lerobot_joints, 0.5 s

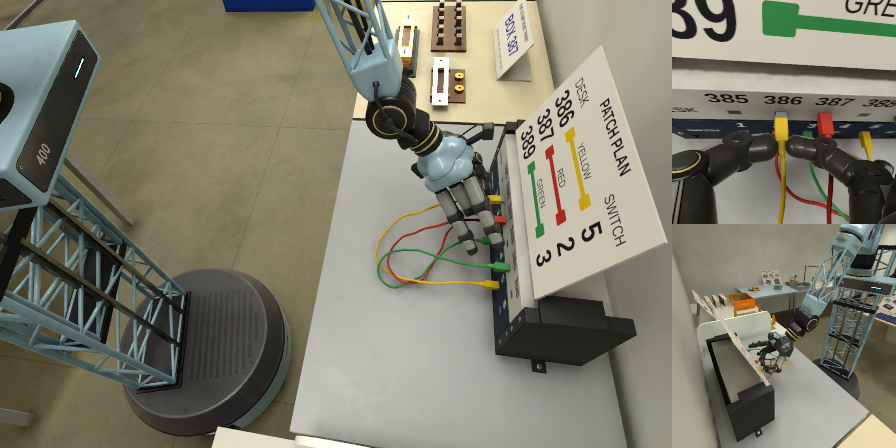R joints -16 63 -18 102 23 -23 96, 873 -60 982, 65 -28 -71, -33 -94 8, 6, tips 0 -18 158, 30 124 157, 0 12 161, -30 110 169. Torso joints 758. Camera 586 -493 1625, -2 55 -83, 99 -11 -9
{"j1.pos": -16.0, "j2.pos": 62.6, "j3.pos": -18.2, "j4.pos": 102.1, "j5.pos": 23.3, "j6.pos": -22.8, "j7.pos": 95.7, "grip.pos": 4, "thumb_x.pos": 0.0, "thumb_y.pos": -17.8, "thumb_z.pos": 157.7, "index_x.pos": 30.3, "index_y.pos": 124.1, "index_z.pos": 157.4, "middle_x.pos": 0.0, "middle_y.pos": 11.7, "middle_z.pos": 161.4, "ring_x.pos": -30.3, "ring_y.pos": 109.6, "ring_z.pos": 169.2, "t1.pos": 758.3}

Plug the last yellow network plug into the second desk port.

{"j1.pos": -15.7, "j2.pos": 63.7, "j3.pos": -18.8, "j4.pos": 99.2, "j5.pos": 24.1, "j6.pos": -20.7, "j7.pos": 95.0, "grip.pos": 0, "thumb_x.pos": 0.0, "thumb_y.pos": -9.9, "thumb_z.pos": 153.6, "index_x.pos": 30.3, "index_y.pos": 126.1, "index_z.pos": 155.5, "middle_x.pos": 0.0, "middle_y.pos": -0.6, "middle_z.pos": 154.1, "ring_x.pos": -30.3, "ring_y.pos": 115.5, "ring_z.pos": 165.2, "t1.pos": 758.2}
